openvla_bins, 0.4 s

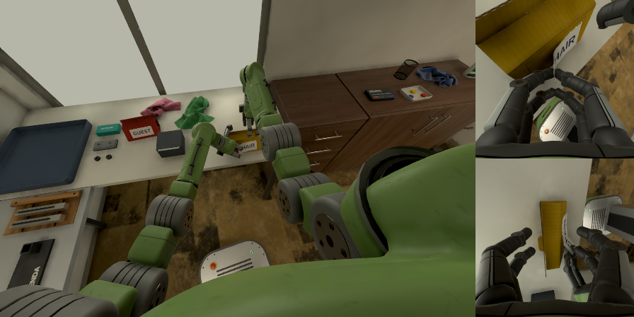R 62 -142 836, 3 66 75, 19 74 -65, 70, tips 18 -43 147, 18 43 146, -18 43 147, -18 -43 146. L -1 -31 850, 49 25 83, 78 29 -55, 0, tips 18 5 146, 18 -6 147, -18 -4 146, -18 6 146. Base. Head -18 58. Camera 757, 0 -52 -85

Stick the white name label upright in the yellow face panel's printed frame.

127 128 128 128 128 128 142 128 128 128 128 128 128 128 128 128 128 128 128 127 126 131 128 128 128 0 128 128 128 128 128 128 128 128 128 128 128 128 128 128 128 128 128
